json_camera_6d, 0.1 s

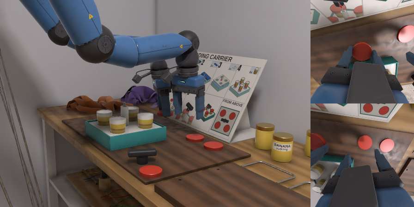R 108 29 1162, 5 95 31, 76 16 -63, 73. L 34 26 1303, 12 96 24, 16 22 -96, 58. Base. Camera 393, 0 -97 -23
{"right": {"position": [0.108, 0.029, 1.162], "rotation": [0.646, -0.267, 0.715, 0.761, 0.159, -0.629], "gripper": 0.073}, "left": {"position": [0.034, 0.026, 1.303], "rotation": [0.980, -0.156, 0.125, 0.158, 0.215, -0.964], "gripper": 0.058}, "base": [0.000, 0.000, 0.000]}

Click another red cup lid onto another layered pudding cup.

{"right": {"position": [0.125, 0.048, 1.169], "rotation": [0.674, -0.279, 0.685, 0.735, 0.158, -0.659], "gripper": 0.073}, "left": {"position": [0.004, -0.007, 1.285], "rotation": [0.974, -0.160, 0.161, 0.193, 0.215, -0.957], "gripper": 0.053}, "base": [0.000, 0.000, 0.000]}
